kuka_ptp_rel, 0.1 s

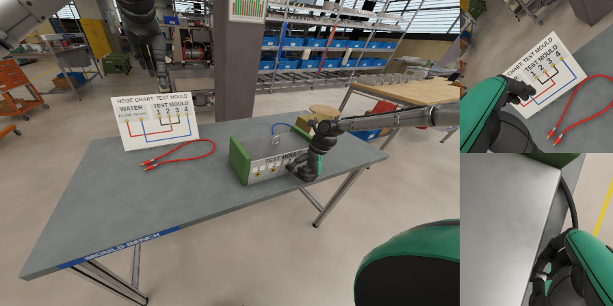R joints -24 117 0 95 125 -54 110, 449 -423 883, 23 68 -70, -26 -65 -71, 0, tips 13 36 106, 18 56 109, 6 46 63, -10 43 55, -22 42 51. L joints 109 4 -62 59 55 -97 47, 610 -20 1211, 0 0 -100, -100 0 0, 96, tips 15 12 123, 21 -106 124, 4 -106 125, -13 -107 122, -28 -104 102. Torso joints 248. Base. Camera 134 -32 1313, 73 -29 -62, -34 -94 4

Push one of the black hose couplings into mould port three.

R: PTP_REL {A1 -0.33, A2 0.13, A3 0.34, A4 -0.24, A5 0.15, A6 -0.10, A7 -0.04}
L: PTP_REL {A1 0.00, A2 -0.03, A3 -0.01, A4 -0.09, A5 0.00, A6 0.04, A7 -0.04}
